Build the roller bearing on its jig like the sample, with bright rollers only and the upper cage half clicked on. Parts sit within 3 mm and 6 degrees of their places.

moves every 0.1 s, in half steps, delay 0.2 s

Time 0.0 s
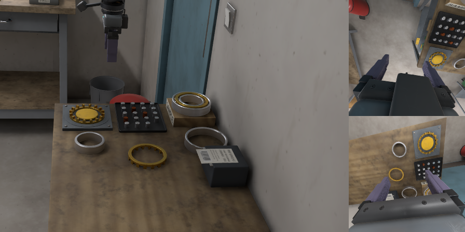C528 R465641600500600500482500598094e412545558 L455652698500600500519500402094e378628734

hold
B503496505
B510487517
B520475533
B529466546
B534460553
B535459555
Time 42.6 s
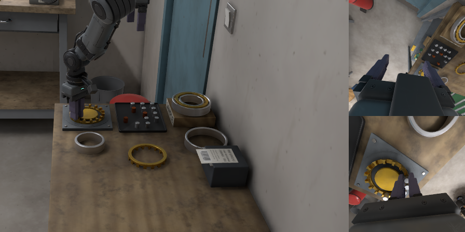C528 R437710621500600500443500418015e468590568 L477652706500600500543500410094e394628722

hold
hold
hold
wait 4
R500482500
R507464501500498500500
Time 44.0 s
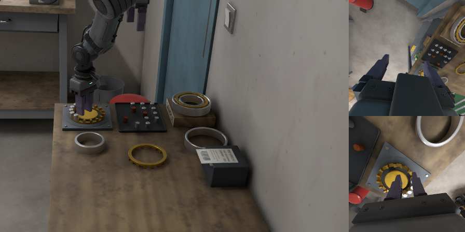C528 R446704621500600500445501416028e469585566 L477652706500600500543500410094e394628722

R601504504500494500500
R599504504500494500500
R597506505500494500500
R587508506500494500500
R570510503500496500500e515498526
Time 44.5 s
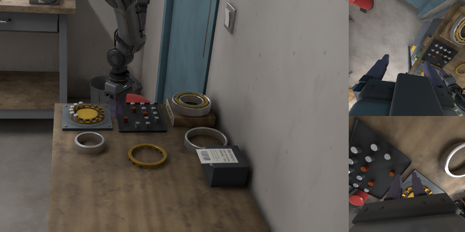C528 R477705623500600500450500413028e475581572 L477652706500600500543500410094e394628722

R541516503500496500500
R521518501499494498500
R504516500
R502512499
R500506500
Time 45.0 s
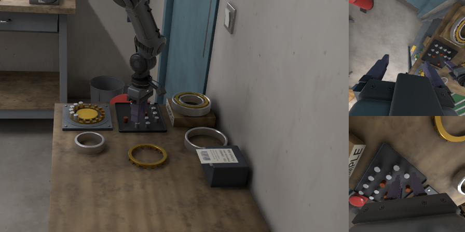C528 R490709623500600500454500411028e477582577 L477652707500600500543500410094e394628722

hold
hold
hold
hold
R500512500500500500485
R500522500
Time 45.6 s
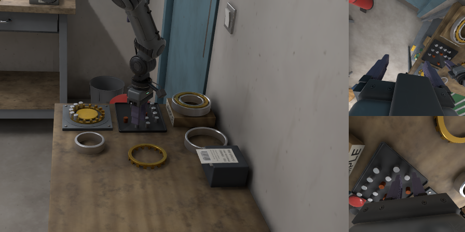C528 R490710623500600500454500411028e477583578 L477652706500600500543500410094e394628722

R498518501
hold
hold
hold
hold
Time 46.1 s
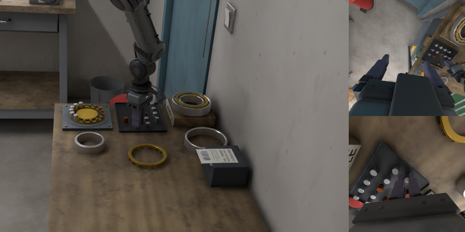C528 R490713623500600500454500411015e477585579 L477652706500600500543500410094e394628722

hold
R500480500
R496460500
R476446496500496500500
R446446494500490500500
R423464492500488500500
R410484491501488502500e487492473
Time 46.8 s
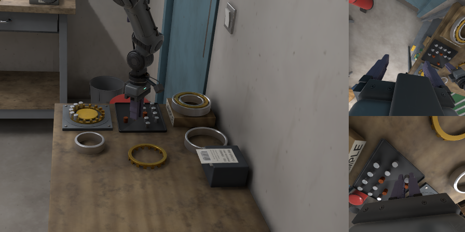C528 R486704623500600500457500410015e477580574 L478652707500600500543500410094e394628722

R401496491501488502500e488500479
R403500490500488500500e487506482
R403500490500488500500e487510486
R405500491500488500500
R414502491500486500500
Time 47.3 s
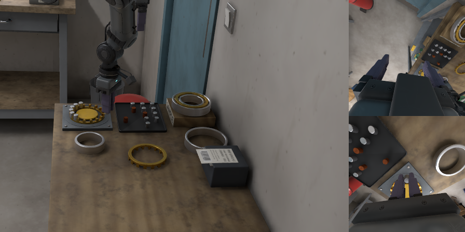C528 R460701621500600500467500405015e473578567 L477652706500600500543500410094e394628722

R430506493501488502500
R456510496501490502500e486520493
R479514499500492500500e487520495
R493514499
R498510501
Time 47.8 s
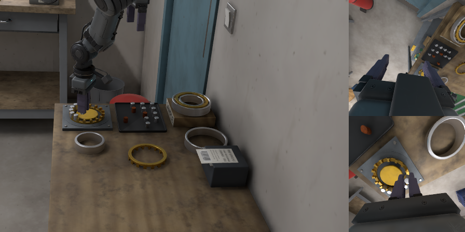C528 R442702619500600500478500402015e469583565 L477652706500600500543500410094e394628722

R502506499
hold
R500500500
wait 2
R499508498
R499518498
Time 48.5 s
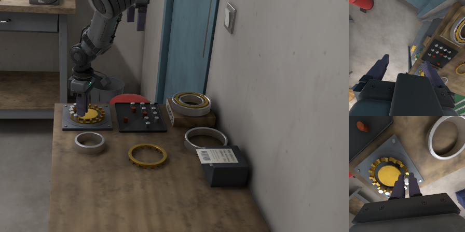C528 R442704619500600500479500402015e468585565 L477652706500600500543500410094e394628722

R498522501
R499520503
R500514500
R499510498
hold
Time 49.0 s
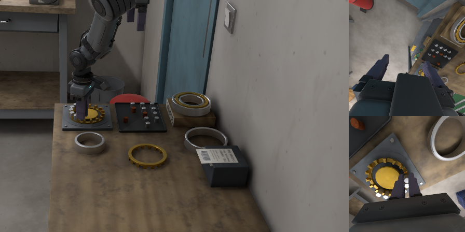C528 R442709619500600500479500402015e468588566 L477652707500600500543500410094e394628722

hold
hold
hold
R500500500500500500513
hold
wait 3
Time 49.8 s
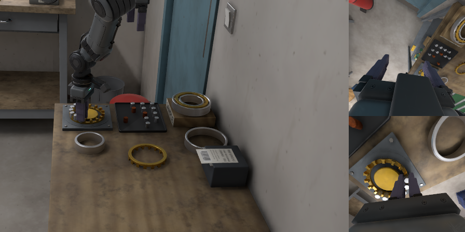C528 R442710619500600500479500402016e468588567 L477652706500600500543500410094e394628722

hold
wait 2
R500482500
R505464506500498500500
R530470526500496500500
R553486552500494500500
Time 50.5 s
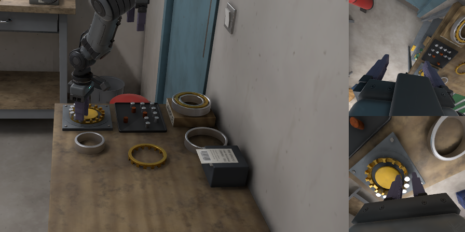C528 R442707619500600500479500402028e468587566 L477652707500600500543500410094e394628722

R564496567500492500500
R564502567500492500500e533504562
R562504562500494500500
R565502563500494500500
R565502563500492500500
